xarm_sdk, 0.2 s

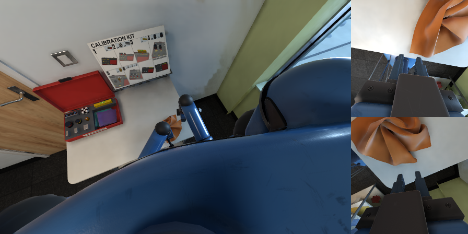R 379 -199 87, 0 0 -100, 96 -29 0, 28. L 283 -34 74, 0 1 -100, 1 -100 -1, 28. Base. Head -22 66. Camera 85 -23 864, 38 -15 -91, -37 -93 0
right.set_servo_cartesian([378.7, -199.3, 87.4, -180.0, -0.1, 72.9])
right.set_gripper_position(251)
left.set_servo_cartesian([283.3, -34.0, 73.7, -179.4, 0.1, 0.4])
left.set_gripper_position(257)
base.move(0.0, 0.0, 0.0)
head.move(-22.0, 66.0)

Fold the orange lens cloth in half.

right.set_servo_cartesian([379.3, -187.7, 87.2, -179.9, -0.3, 72.9])
left.set_servo_cartesian([283.5, -33.5, 73.6, -179.4, 0.1, 0.4])
base.move(-0.5, -10.2, 0.0)
